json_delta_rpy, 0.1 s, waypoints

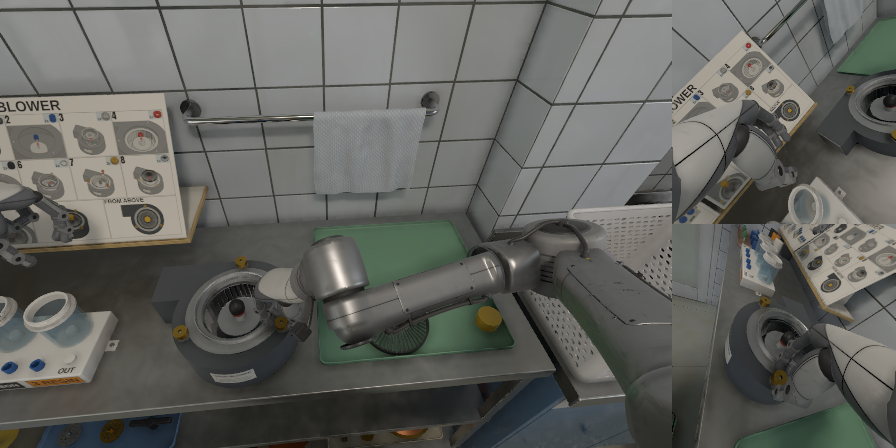R 456 69 115, -1 0 -100, 55 83 -1, 23, tips 15 30 135, 27 69 136, 6 69 136, -11 45 61. L 530 437 278, 0 0 -100, -94 34 0, 40, tips 14 -22 134, 25 -79 135, 7 -79 135, -11 -43 71. Base. Camera 137 -5 662, 72 -7 -69, -9 -100 0

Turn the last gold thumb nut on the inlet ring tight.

{"right": {"position": {"x": -0.1, "y": 0.3, "z": 0.4}, "rotation": {"roll": 0.0, "pitch": -0.1, "yaw": -0.4}, "grip": 0.30, "thumb": {"thumb_x": -0.1, "thumb_y": -2.9, "thumb_z": -0.2}, "index": {"index_x": -1.0, "index_y": 5.9, "index_z": -0.9}, "middle": {"middle_x": 0.1, "middle_y": 5.2, "middle_z": 0.0}, "ring": {"ring_x": 0.0, "ring_y": -1.6, "ring_z": 7.7}}, "left": {"position": {"x": 0.0, "y": 0.5, "z": -0.2}, "rotation": {"roll": 0.1, "pitch": 0.0, "yaw": -0.5}, "thumb": {"thumb_x": -0.3, "thumb_y": 0.9, "thumb_z": 0.3}, "middle": {"middle_x": 0.0, "middle_y": 0.1, "middle_z": 0.0}, "ring": {"ring_x": 0.0, "ring_y": 0.2, "ring_z": -1.4}}, "base": {"forward": 0.0, "left": -0.1, "turn_left": 0.0}}
